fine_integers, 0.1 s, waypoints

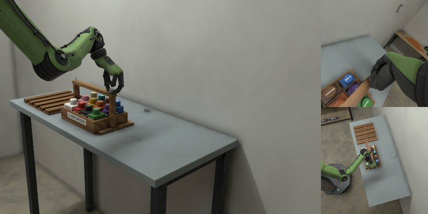R 461 -445 180, 10 9 -99, -20 -97 -11, 20, tips 15 28 124, 23 62 125, 6 63 124, -10 40 59. Base. Camera -808 -907 557, 93 19 -32, 21 -98 4
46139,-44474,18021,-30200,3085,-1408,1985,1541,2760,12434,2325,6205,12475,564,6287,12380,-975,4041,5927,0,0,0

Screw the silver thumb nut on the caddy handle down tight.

46027,-44501,18021,-30855,-2345,-913,2730,1553,2392,12367,2340,6719,12476,566,6797,12382,-976,4040,6108,-19,-1,-9
